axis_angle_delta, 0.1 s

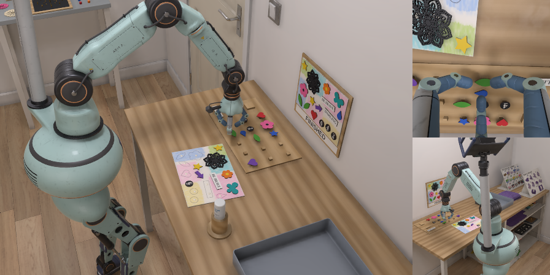R 473 -221 855, 0 0 -100, 72 69 0, 34, tips 0 -25 133, 22 13 133, -22 13 133. Base. Camera -444 -1228 1968, 47 60 -65, 78 -63 -1

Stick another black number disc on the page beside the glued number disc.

position: 5.1 1.8 -0.3; rotation: 0.01 -0.09 1.00 8.0; gripper: 3.4; thumb: 0.0 0.0 0.0; index: 0.0 0.0 0.0; middle: 0.0 0.0 0.0
base: 0.0 0.0 0.0
